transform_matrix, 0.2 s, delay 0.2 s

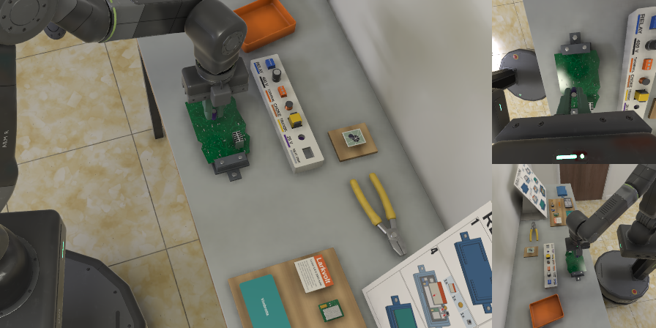R 475 257 76, -4 -1 -100, 97 22 -4, 11. Camera 446 -437 1091, 7 49 -87, 100 -9 3
matrix: -0.220 0.975 -0.044 0.475 0.976 0.220 -0.007 0.257 0.003 -0.044 -0.999 0.076; gripper: 0.011

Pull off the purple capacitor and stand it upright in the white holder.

matrix: -0.220 0.975 -0.014 0.549 0.975 0.220 0.001 0.239 0.004 -0.014 -1.000 0.078; gripper: 0.000
